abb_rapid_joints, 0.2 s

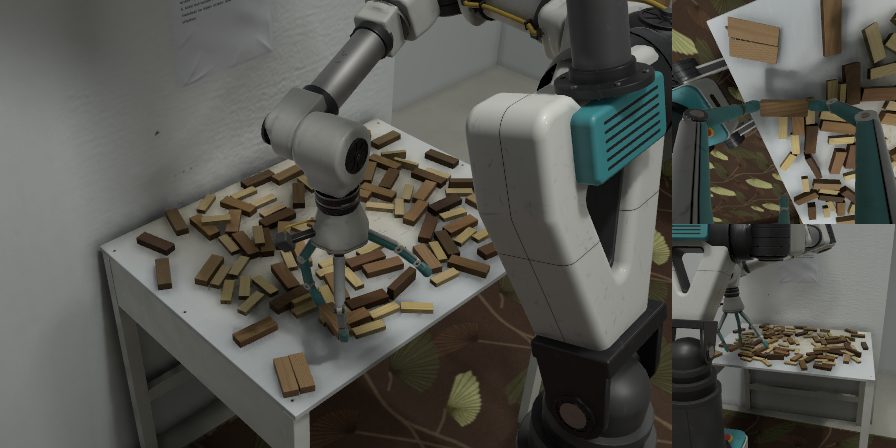R joints 108 20 -112 116 -98 74 -32, 397 -4 51, -2 -8 -100, 63 -77 4, 139, tips 0 -44 200, 38 23 200, -119 69 177. Torso joints 141. Base. Camera -222 681 881, 55 -59 -59, -73 -69 1
MoveAbsJ [107.8,19.9,-112.4,116.3,-98.1,74.3,-31.8], vmax, fine, tool0;
g_MoveTo 138.5;
Set_thumb [0.0,-44.4,199.7];
Set_index [38.4,22.8,200.0];
Set_middle [-119.3,69.3,177.0];
Set_torso [141.0];
Set_base [0.0,0.0,0.0];

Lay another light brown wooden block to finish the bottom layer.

MoveAbsJ [104.9,11.1,-110.6,112.8,-97.9,74.8,-19.0], vmax, fine, tool0;
g_MoveTo 124.0;
Set_thumb [0.0,-41.4,199.5];
Set_index [35.0,19.1,199.5];
Set_middle [-119.0,69.3,177.1];
Set_torso [142.0];
